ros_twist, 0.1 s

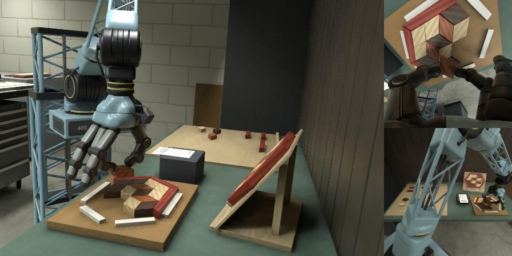R 706 -164 92, -1 1 -100, 16 -99 -1, 26, tips 0 -27 158, 30 108 169, 0 23 160, -30 107 170. Base. Camera 1388 -508 361, -76 62 -21, 62 78 6

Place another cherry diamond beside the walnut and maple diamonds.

twist: {linear: {x: 0.080, y: -0.088, z: -0.063}, angular: {x: -0.08, y: -0.05, z: -0.08}}
gripper: {position: 0.011}
thumb: {thumb_x: 0.000, thumb_y: 0.000, thumb_z: 0.000}
index: {index_x: 0.000, index_y: 0.000, index_z: 0.000}
middle: {middle_x: 0.000, middle_y: 0.000, middle_z: 0.000}
ring: {ring_x: 0.000, ring_y: 0.000, ring_z: 0.000}
cmd_vel: {linear: {x: 0.000, y: 0.000}, angular: {z: 0.00}}
